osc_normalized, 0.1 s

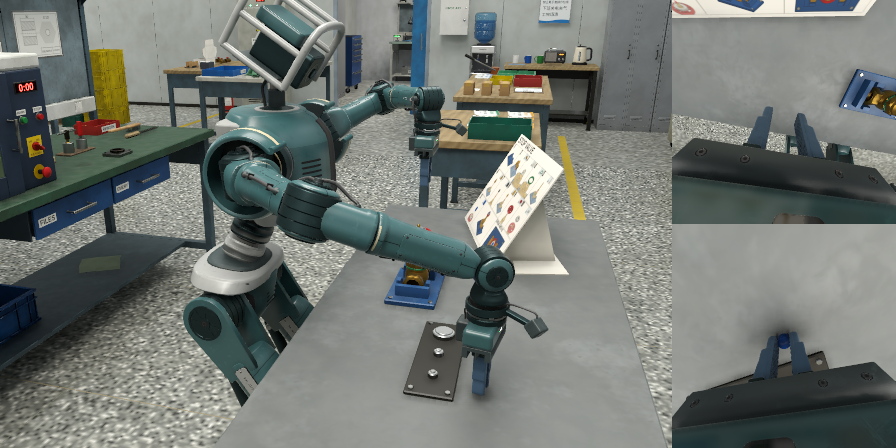R 529 -373 837, 0 0 -100, -17 -98 1, 17. L 329 271 1011, 0 0 -100, 0 -100 0, 32. Base. Camera 557 -1316 1434, -27 91 -32, 96 28 -1

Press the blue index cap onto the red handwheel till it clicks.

[-0.005, 0.011, 0.059, 0.000, 0.000, 0.000, 0.86, 0.000, 0.000, 0.000, 0.000, 0.000, 0.000, 0.42, 0.000, 0.000, 0.000]
